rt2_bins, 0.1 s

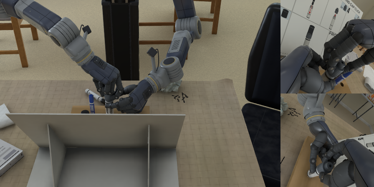R 544 -10 995, 0 -1 -100, 23 97 -1, 19, tips 16 31 123, 24 65 125, 6 65 125, -10 40 61, -21 39 54. L 544 -7 962, -1 -95 -31, -100 1 1, 10, tips 15 -29 124, 15 -63 126, 7 -45 63, -10 -43 56, -22 -42 51. Base. Camera 1465 98 1691, -80 -1 -60, 0 100 -1

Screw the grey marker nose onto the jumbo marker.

0 128 129 128 128 128 101 244 127 127 129 128 128 128 128 128 128 128 128 128 128 128 128 128 128 128 128 128 128 255 127 129 128 127 127 128 128 128 130 128 129 129 128 128 129 128 128 128
